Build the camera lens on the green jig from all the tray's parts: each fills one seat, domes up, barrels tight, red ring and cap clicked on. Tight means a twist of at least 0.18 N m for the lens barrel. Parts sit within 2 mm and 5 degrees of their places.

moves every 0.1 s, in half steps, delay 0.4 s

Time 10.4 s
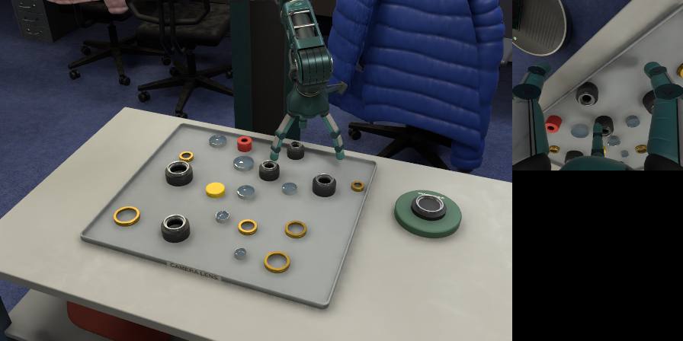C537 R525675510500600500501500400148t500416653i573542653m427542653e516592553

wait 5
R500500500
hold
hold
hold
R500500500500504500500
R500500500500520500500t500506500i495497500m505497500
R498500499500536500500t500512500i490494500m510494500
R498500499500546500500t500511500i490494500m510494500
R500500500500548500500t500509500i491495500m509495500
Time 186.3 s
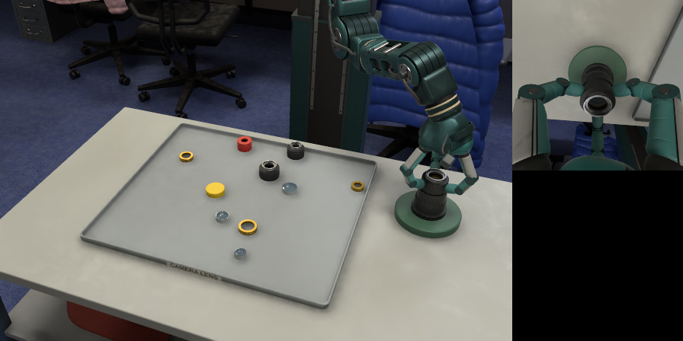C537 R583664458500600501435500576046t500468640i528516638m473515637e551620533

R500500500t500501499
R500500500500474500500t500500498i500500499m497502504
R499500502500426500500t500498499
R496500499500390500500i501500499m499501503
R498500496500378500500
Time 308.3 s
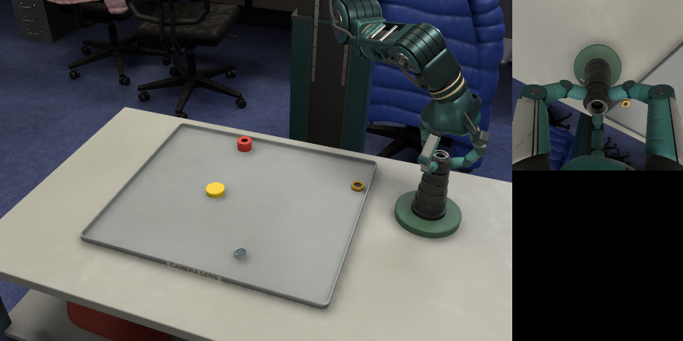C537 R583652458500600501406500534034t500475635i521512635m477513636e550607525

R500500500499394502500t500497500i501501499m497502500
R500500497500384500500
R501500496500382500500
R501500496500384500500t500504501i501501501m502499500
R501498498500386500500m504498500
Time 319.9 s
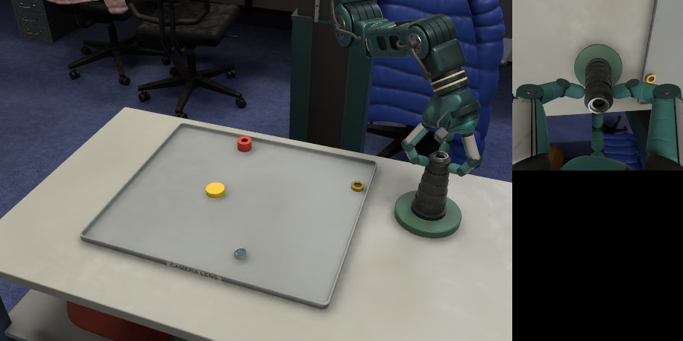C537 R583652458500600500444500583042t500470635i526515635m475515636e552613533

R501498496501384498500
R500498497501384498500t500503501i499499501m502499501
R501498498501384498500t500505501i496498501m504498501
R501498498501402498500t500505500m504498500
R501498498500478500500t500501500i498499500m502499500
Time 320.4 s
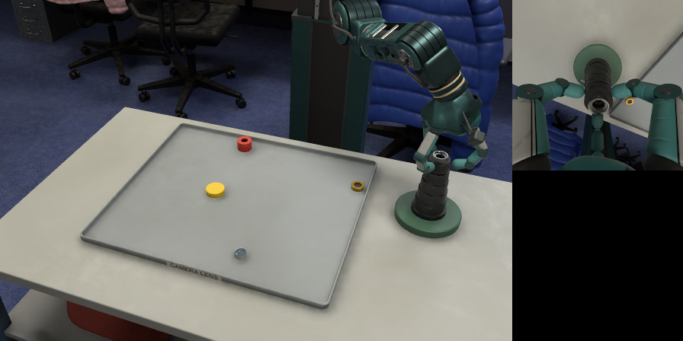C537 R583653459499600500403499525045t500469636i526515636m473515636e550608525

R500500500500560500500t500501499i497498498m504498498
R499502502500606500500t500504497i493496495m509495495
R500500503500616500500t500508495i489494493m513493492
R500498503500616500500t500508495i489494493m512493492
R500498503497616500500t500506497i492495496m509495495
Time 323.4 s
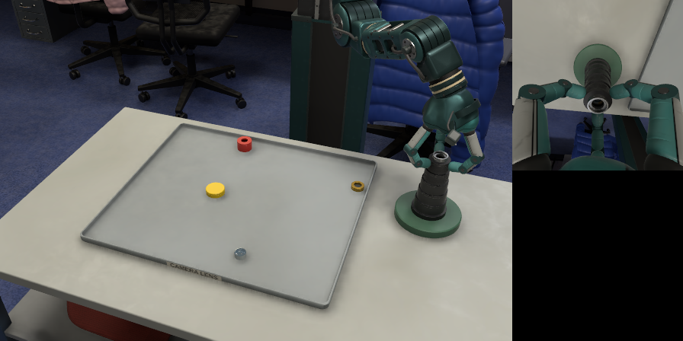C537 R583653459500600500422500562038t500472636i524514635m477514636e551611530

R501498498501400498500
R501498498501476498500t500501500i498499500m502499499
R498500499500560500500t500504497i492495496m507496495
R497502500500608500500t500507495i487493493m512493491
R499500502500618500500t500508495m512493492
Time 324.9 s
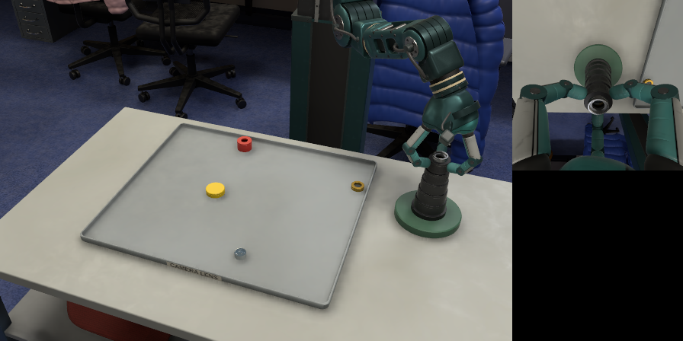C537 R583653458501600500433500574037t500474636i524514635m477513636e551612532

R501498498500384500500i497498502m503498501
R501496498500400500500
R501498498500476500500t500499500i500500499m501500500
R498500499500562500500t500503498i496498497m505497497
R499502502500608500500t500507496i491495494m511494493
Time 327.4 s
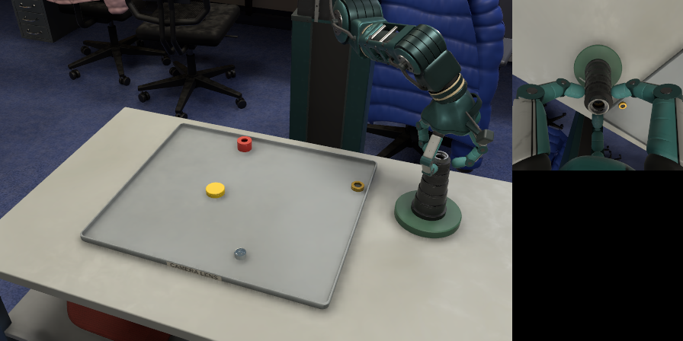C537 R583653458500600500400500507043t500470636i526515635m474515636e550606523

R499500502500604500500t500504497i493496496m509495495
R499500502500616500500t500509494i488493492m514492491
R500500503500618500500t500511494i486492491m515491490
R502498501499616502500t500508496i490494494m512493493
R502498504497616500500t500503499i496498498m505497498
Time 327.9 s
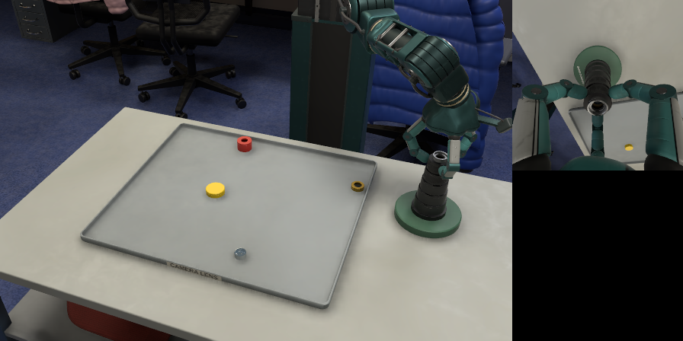C537 R583653458500600500408500461037t500474636i523513636m476514637e551599515

R502498504497606500500t500499500i501500500m499500500
R503498502498534499500t500498500i501501500m499501500
R502498501500448500500t500498500i502501500m498501500
R498500499499396502500t500498500i501501500m497502500
R500500497497386500500t500497500i502501500
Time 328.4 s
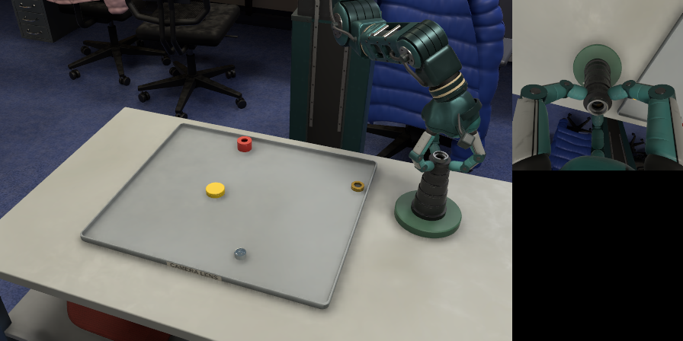C537 R583653458500600501420499560034t500475635i522513635m478513636e551611530

R501500496498384499500
R501498496501384498500t500503501m502499501
R501498498501384498500t500502501i500500501m504498501
R501498498501396498500t500504500m504498500
R501498498500468500500t500501500i498499500m501499499
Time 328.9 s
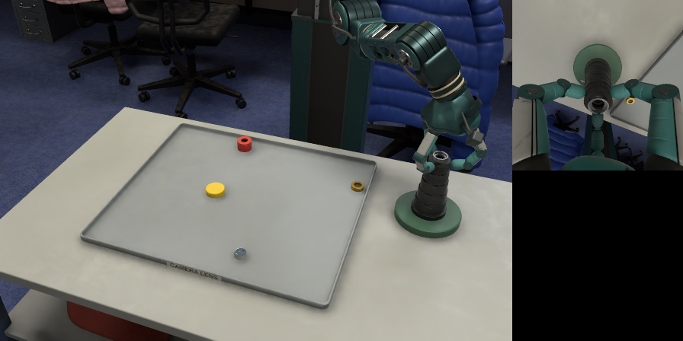C537 R583653459499600500407499536041t500471636i525514636m475514636e550608526

R498500499500554500500t500504498i493496497m506497496
R499502502500606500500t500508496i488493493m512493492
R500500503500616500500t500510494i487493492m514492491
R502498501499616502500t500510494i488493492m514492491
R502498501499616502500t500508495i490494494m511494493
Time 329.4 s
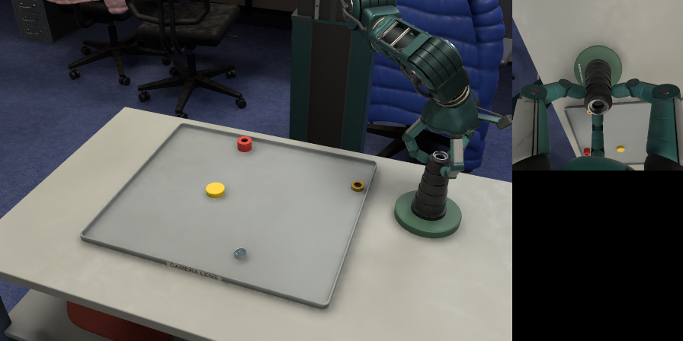C537 R583653458500600500415500447040t500473636i526515637m476514637e552595513

R500498503499616502500t500503499i496498498m504498498
R500498503497606500500t500499500i500500501m499500500
R502498501497532500500t500498500i501501500m499501500
R502498501499446502500t500498500i502501500m498501500
R500500500500396500500t500498500m498501500
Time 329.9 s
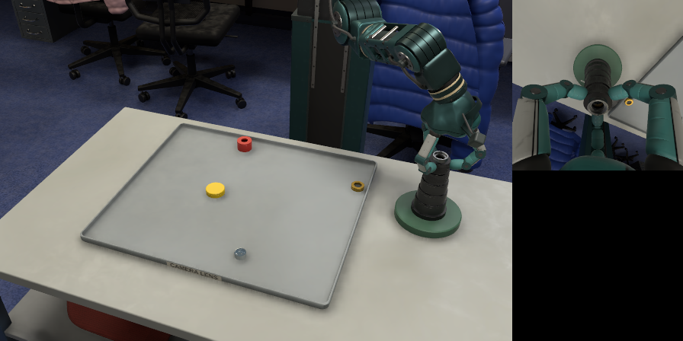C537 R583653458500600501409499542034t500475635i522513635m478513635e550610527

R500500497500384500500t500498500i501501499m498501500
R501500496500384500500t500499500
R501498496500384500500t500503501i501501501m501499501
R501498498501384498500t500506501m504498501
R500498500501396498500
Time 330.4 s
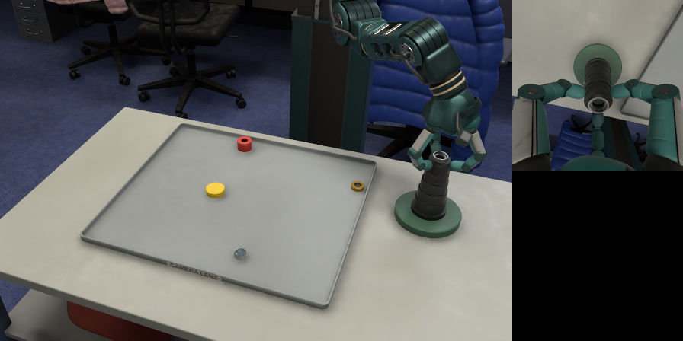C537 R583653459499600500411499546040t500472636i525515636m476514636e550610528

R500500500501470498500t500504500m499500500
R500500497500554500500t500500499i497498499m504498498
R498500499499604502500t500504496i491495495m511494493
R497500500500616500500t500508494i486492492m516491490
R499500502498616499500t500511493i486492492m516491489
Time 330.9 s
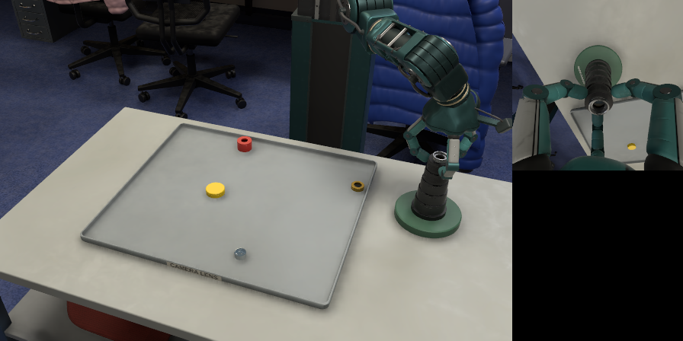C537 R583653459500600500414500449038t500475637i526515636m476514637e552596513

R502498501499616502500
R500498503499616502500i488493493m515492490
R500498503500612500500
R500498503498574499500
R500496503497530500500
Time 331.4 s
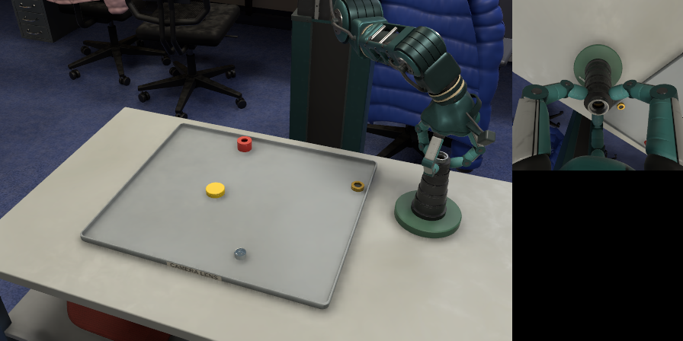C537 R583653458500600501403500523034t500475636i523513634m478513636e550608525

hold
R500498503502502501500
hold
hold
Rt500509495i490493495m512493493
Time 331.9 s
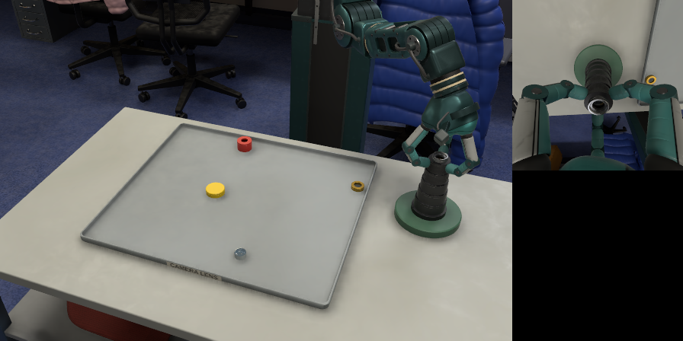C537 R583653458500600500443501582034t500475636i523513635m479512636e552613533

Rt500503498i496497498m505497498
Rt500499500i500500501m499500500
Rt500499500i501501500
Rt500498500i501501500m498501500
Rt500498499i502501499
Rt500497499i503502501m497502499
Ri503502502m497501500
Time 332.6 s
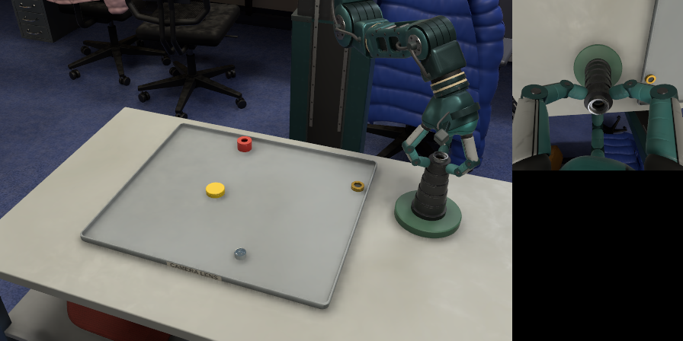C537 R583653458500600500444500583035t500474636i524514635m478513636e552613533

Rt500498500i501501501m497502500
Rt500498501
R500500500500494500500
R498500499500458500500
R498500499500416500500
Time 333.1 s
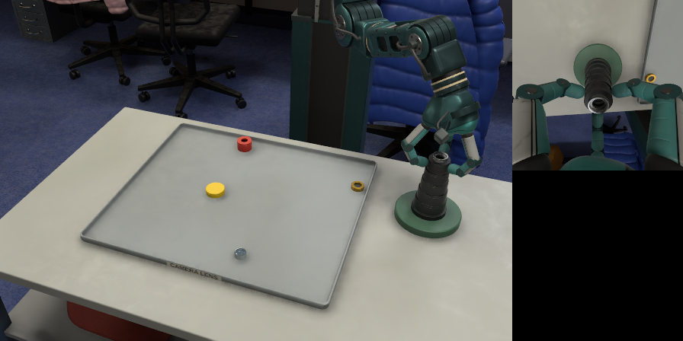C537 R583653459500600500444500583044t500470636i528516637m475515636e552613533

R500498497500392500500
R500500497501384498500
R500500497501384498500
R500498497500384497500t500501500i498499500m502499500
R500498497501386498500t500506500i496498500m504498500
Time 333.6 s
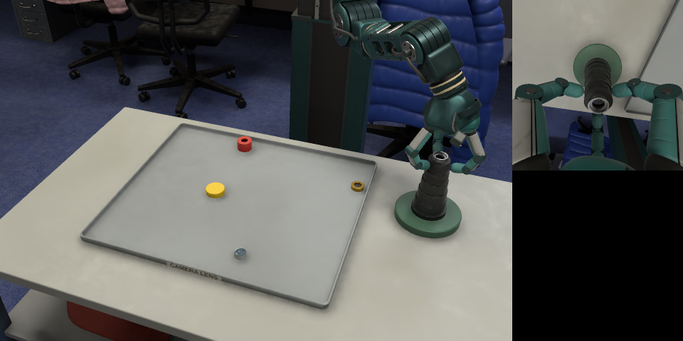C537 R583653459499600500422499563046t500469637i527516636m473515636e551612531

R501498498501396498500t500509500i496498500
R501498498500468500500t500505500i496498500m504498500
R500500500500554500500t500499500i496498500m499500500
R499500502500604500500i496498500
R499498502500616500500t500501498i498499498m503498498
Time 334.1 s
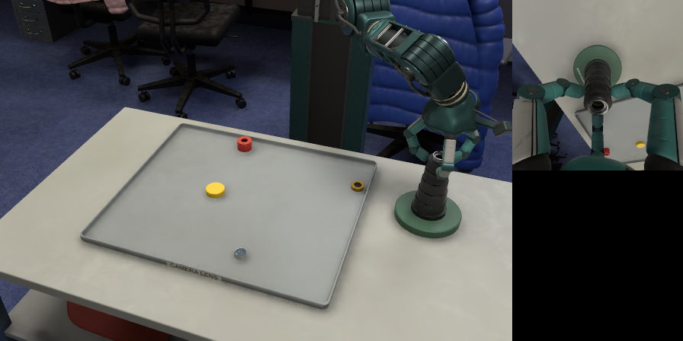C537 R583653458500600500410500457040t500472637i525515636m475514636e551599516

R500500503500616500500t500507496i492495495m510494495
R502502504500618500500t500511494i486492490m516491491
R502500504497616500500t500512494i484491490m516491491
R500498503497610500500
R502498501497576500500
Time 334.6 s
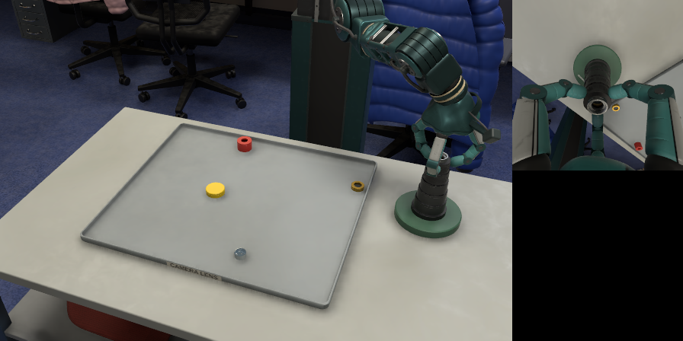C537 R583653458499600501400499502037t500473637i522513637m475514636e550605521

Rm513493492
Rt500511493i484490489m513493492
R502500501
Rt500509495i487492492m511494494
R502500501500504500500t500504498i495497497m505498498
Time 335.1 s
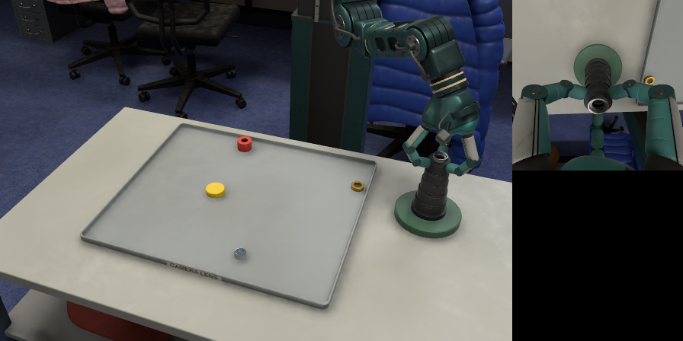C537 R583653458500600500443500582034t500475636i522513636m478512635e552613533

Rt500499500i500500501m500500501
Rt500499500i501501500m499501500
Rt500498500i501501500m499501500
Rt500498499i501501499m498501499
Rt500495500i503502499m496502500
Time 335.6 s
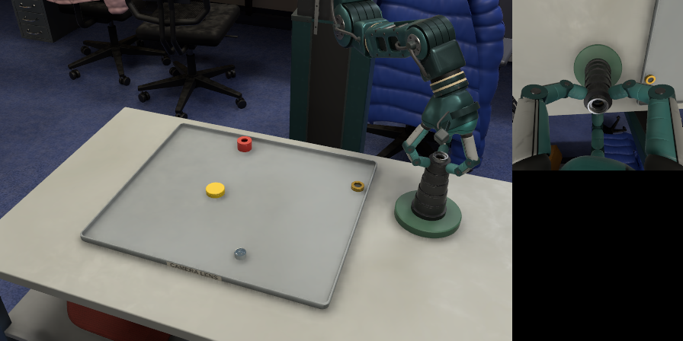C537 R583653458500600500443500582034t500475636i522513636m478513635e552613533

Ri504502499m496502500
Rm497502501
Ri501501500
R497496500t500501500i498499501m501499501
R490476497500502500500t500504500i495497501m504498500
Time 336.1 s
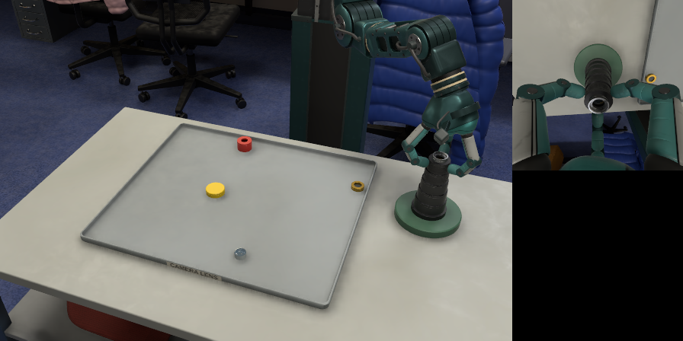C537 R583653459500600500444500583043t500470636i526515636m475515636e552613533

R475452493500506500500
R447440484500512500500t500505500i495497500m504497500
R419446477500518500500t500505500i495497500m504498500
R401460474500522500500m504498500
R394474470502524501500t500499499i499499499m501499499
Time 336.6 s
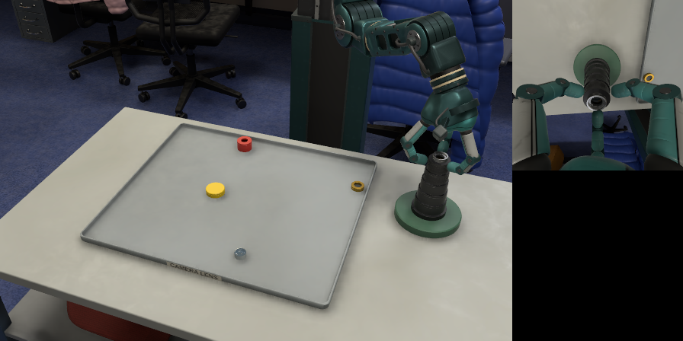C537 R582650458500600500445500583042t500470637i525515637m475514636e552613533

R392484469502526501500t500503498i494497496m506497497
R392492469502526501500t500499500i499500500m501500500
R391496471499524502500t500504498i494496497m506497497
R391500471499524502500t500500501i502501502m498501502
R391506471500524500500t500501501
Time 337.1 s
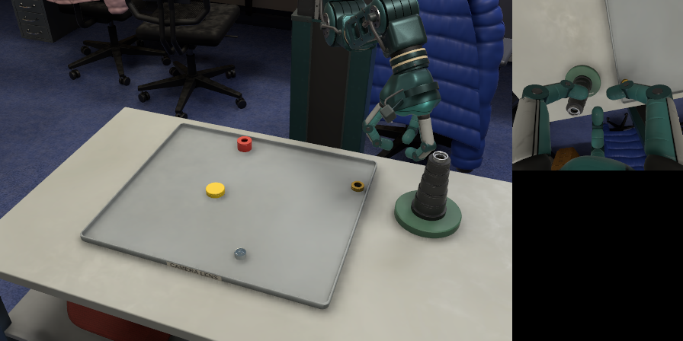C537 R559639452500600500461500592031t500475636i520512636m480512636e545610527

R392508469500524500500
R394512470499522502500
R394516470499520502500
R394520470499520502500
R394524470499520502500
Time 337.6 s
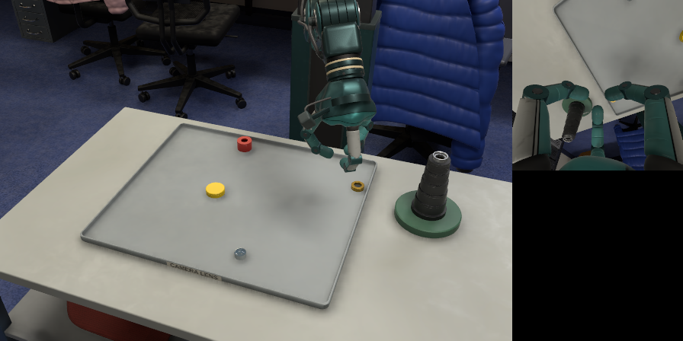C537 R531639444501600501482500598027t500477636i519511636m481511636e533607522

R397530473499520502500
R401536474499518502500
R425540479499512502500
R453540486499508502500
R481526492
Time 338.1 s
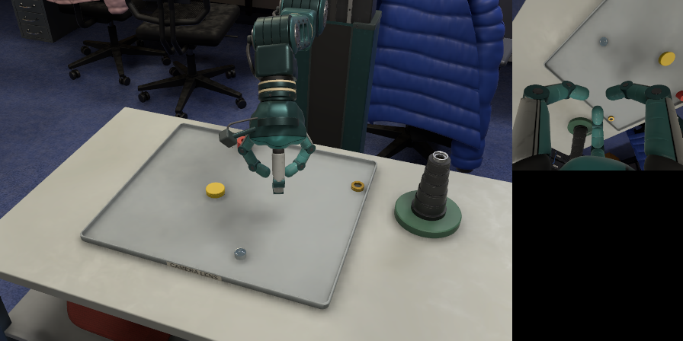C537 R503644436500600501501499600028t500477636i519511637m480511637e521599516

hold
R501500498
hold
hold
hold
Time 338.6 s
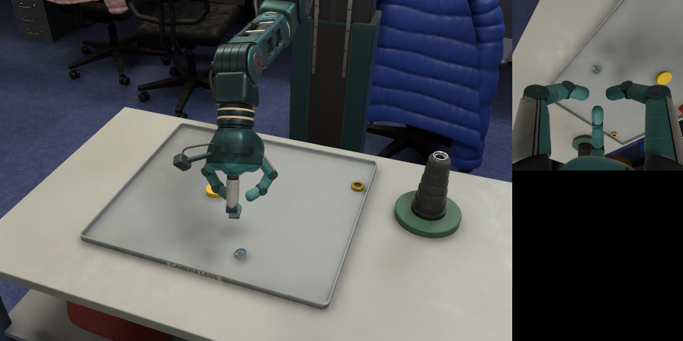C537 R489652432500600501510499600028t500477636i519511637m480511637e513590511

hold
hold
R503498500
hold
hold
hold
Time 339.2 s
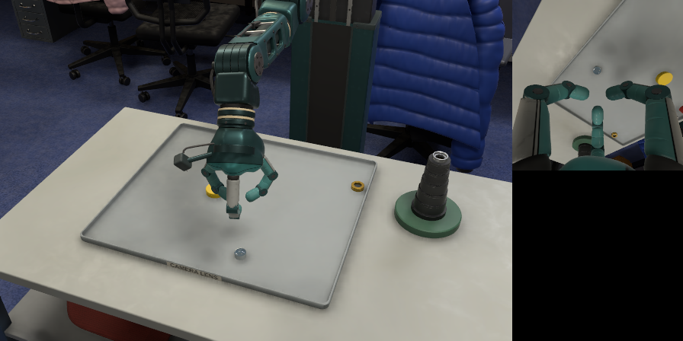C537 R489653432500600500509500600028t500477636i519511637m480511637e513590511

R500504500
R500514500e500512500
R500530500e500530500
R500546500e500542500
R498556499e498542499
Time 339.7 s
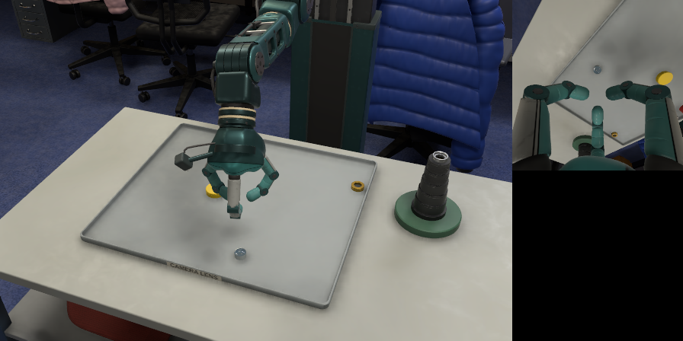C537 R489652431500600500509500600028t500477636i519511637m480511637e513590511

R498552499e498542499
R500546500e500544500
R500540500e500544500
R500540500e500544500
R500538500e500546500
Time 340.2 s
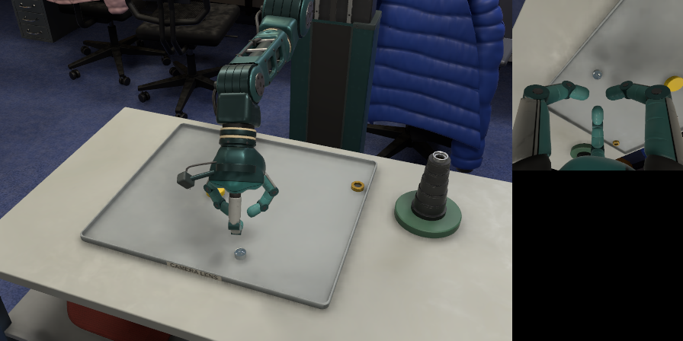C537 R489663431500600501509500600028t500477636i519511637m480511637e513597511

R500532500e500548503
R500518500
hold
hold
hold
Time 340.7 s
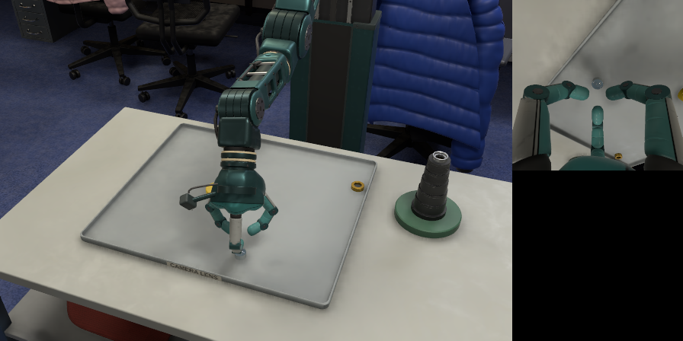C537 R489674431500600500509500600028t500477636i519511637m480511637e513609511

hold
R500520500
R500540500
R500548500
R500542500
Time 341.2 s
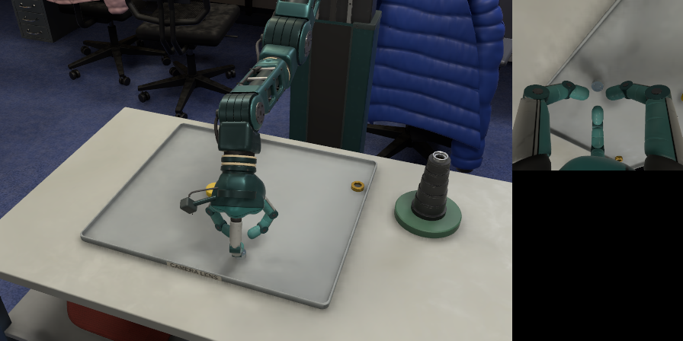C537 R489675431500600500509500600028t500477636i519511637m480511637e513612511

R499524502
R500508500
hold
Rt500503500i498499500m503498500
Rt500505500i496497500m505497500
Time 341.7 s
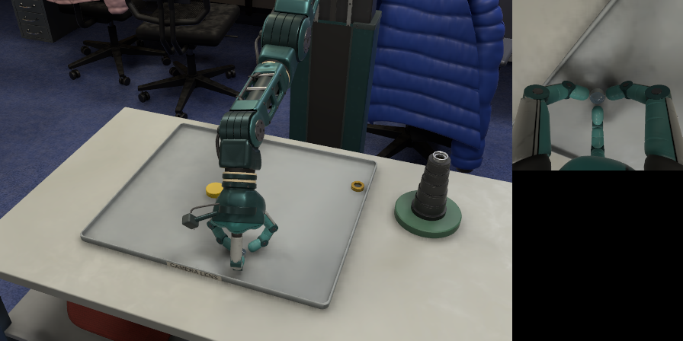C537 R489684432500600501509499600028t500477636i519511637m480511637e512609509

Rt500505500
Rt500504500i496497500m505497500
Rt500499500i499500500m505497500
Rt500499500i499499499m501499499
Rt500502498i496498497m503498497
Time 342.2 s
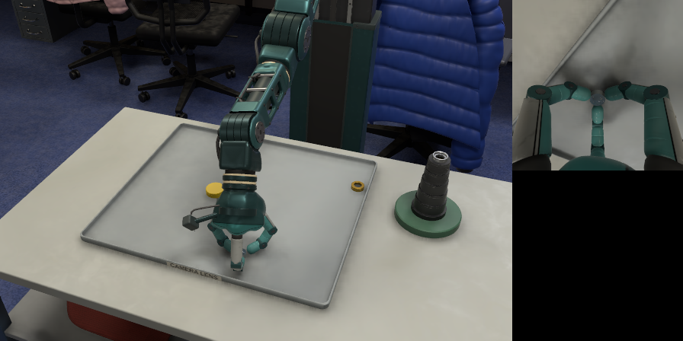C537 R489684431500600500509500600022t500481636i517510637m483510637e512609509

Rm502499497
Rt500502499
hold
hold
R509472502498498499500
R519444505500496500500
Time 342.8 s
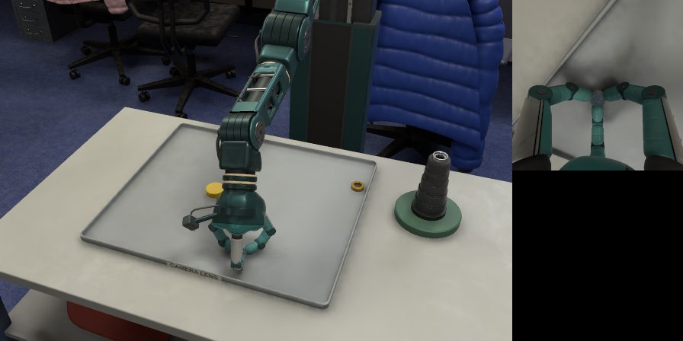C537 R489684432500600500509500600018t500482636i516509636m486508636e512609509

R541426512500492500500m503498499
R562422518500488500500
R581428523500484500500
R588434523503484500500
R593440524503482500500
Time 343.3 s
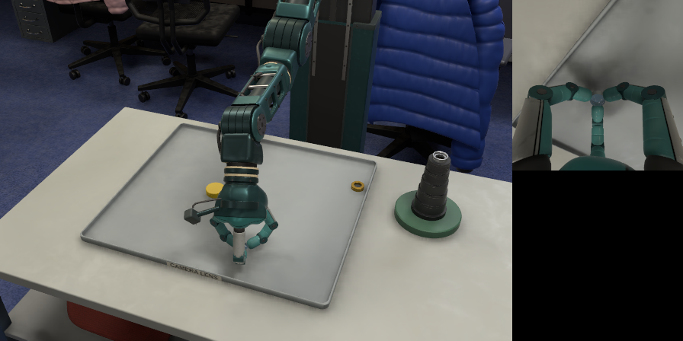C537 R491679432500600500508500600018t500482636i516509636m486508636e514614512

R593444524503480500500
R596450527503478500500
R597454528503478500500
R600456528501478498500
R602458526501478498500
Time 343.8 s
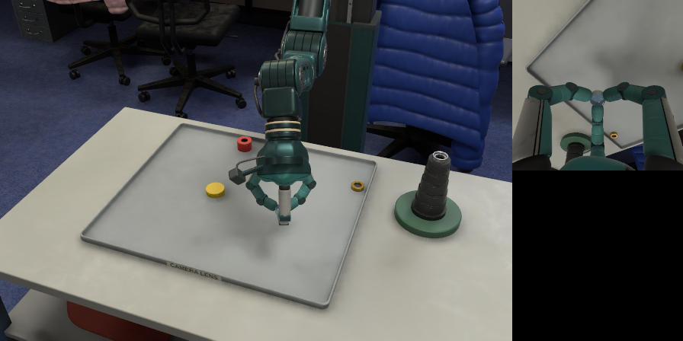C537 R511661437499600499495501600018t500482636i516509636m486508636e523623517

R600462528501476498500
R600464528503474500500
R600466528503474500500
R603468527501474498500
R605474528500474500500
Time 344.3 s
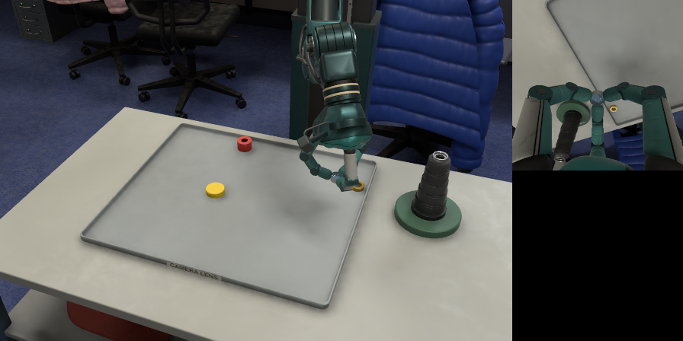C537 R536649445499600499476500597018t500482636i516509636m486508636e534626518

R605478528500474500500
R603486527501474498500
R594496525501476498500
R568512520500484500500
R537524511500492500500
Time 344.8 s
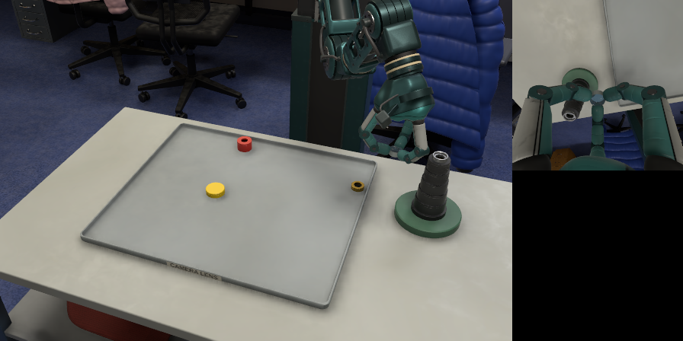C537 R560641452500600500456500590018t500482636i516509636m486508636e546625518

R515524504501496498500
R503516500
R498510499
hold
R500504500
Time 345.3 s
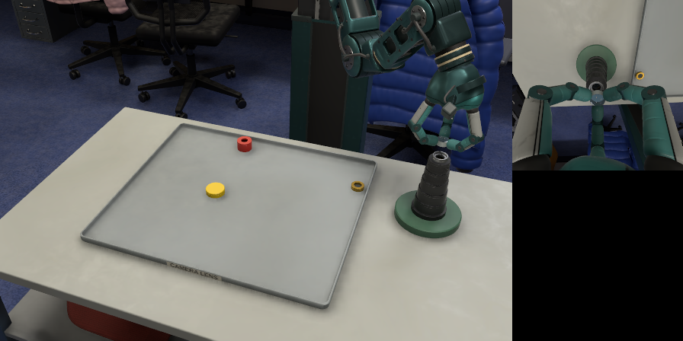C537 R583641458499600500440499580018t500482636i516509636m486508636e556625521

hold
hold
hold
hold
R500510503
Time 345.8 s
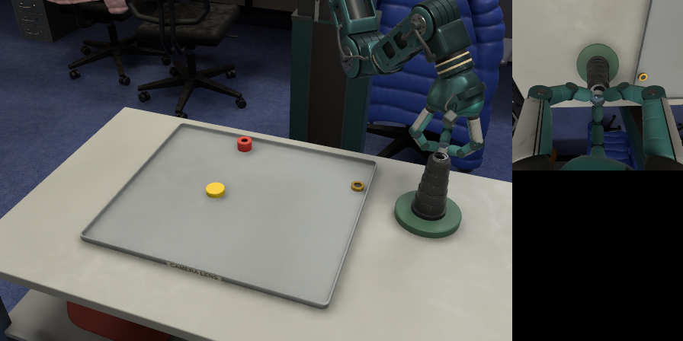C537 R583644458500600500439499579018t500482636i516509636m486508636e556626522

R499520504
R499522504
R499516502i497499499m502499499
Rt500501500i499500500m501500500
Rt500499500i501500500m499500500
R500504500t500498500i501501500m499501500
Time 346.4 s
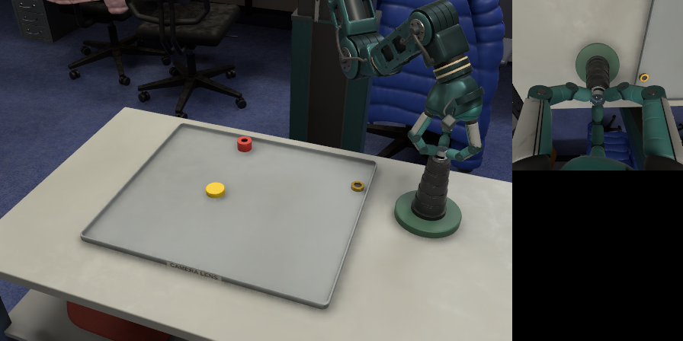C537 R583647459500600501439499579018t500482636i516509636m486508636e555627523

Rt500497500i502501500m498501500
Rt500497500i503502500m497502500
Rt500496501m496502501
Rt500499500i503502501
Ri503502501
R500498500i504502502
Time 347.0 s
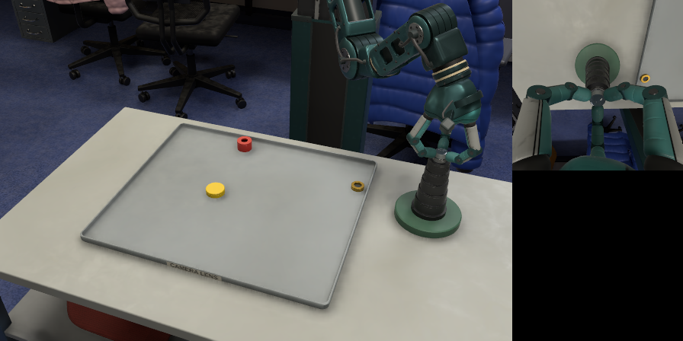C537 R583648459500600500439500579020t500480636i516509636m486508636e555628524

R498496499
Ri501501502m499501500
Ri499500501
Rt500500501i499499500
hold
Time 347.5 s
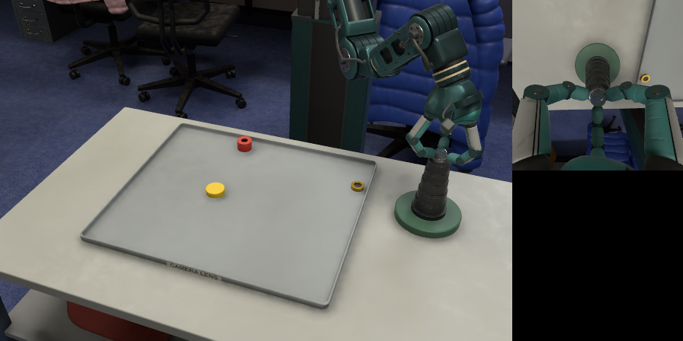C537 R583648459499600500439499579026t500478636i519511635m482510637e555628524

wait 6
R498502499t500503500i497498500m503498500
Rt500505500i495497500m505497500
hold
Rt500501500i495497500m505497500
R500500500t500501498i498499498m502499498
Rt500502497i496497496m504498496
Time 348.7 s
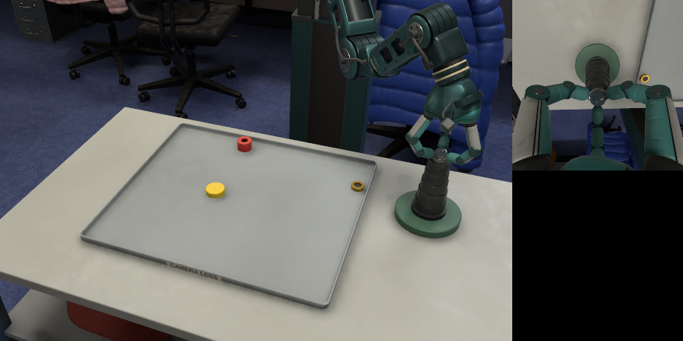C537 R583648459500600500439499579027t500479637i519511637m481511637e555627523

hold
R500500500498500499500
Rt500502499
R500496500
hold
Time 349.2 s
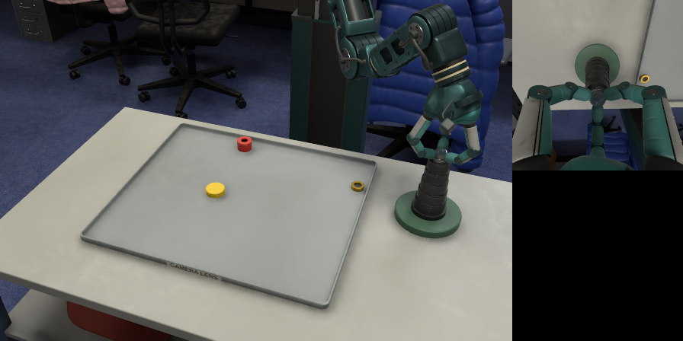C537 R583648458500600501439499579021t500481636i517510637m484509637e555627523

R501494498
R501496496
hold
Ri497498498m503498498
Rt500501500i499499500m501499500
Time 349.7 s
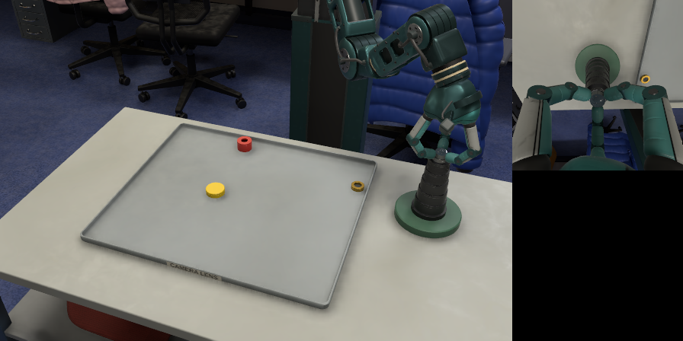C537 R583648458500600500439500579021t500481636i517510637m484509637e555628524

Rt500499500i501500500m499500500
Rt500497500i502501500
Rt500496500m498501499
R500502500i503501500
hold
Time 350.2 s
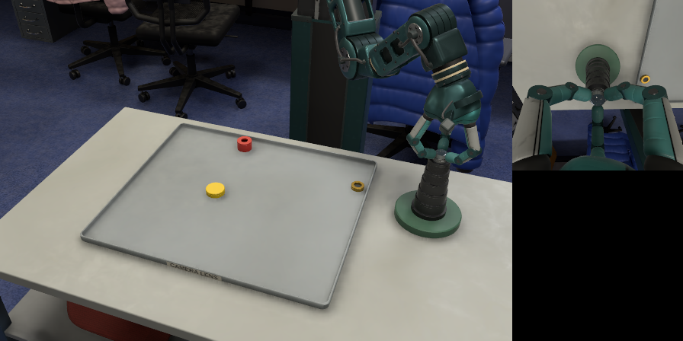C537 R583647458500600500439500579021t500482636i517510637m483510637e555627523

Rm499501500
hold
hold
R493476502t500495501i504502500m495503500
R479456507500502500500t500490502i509505501m491505501
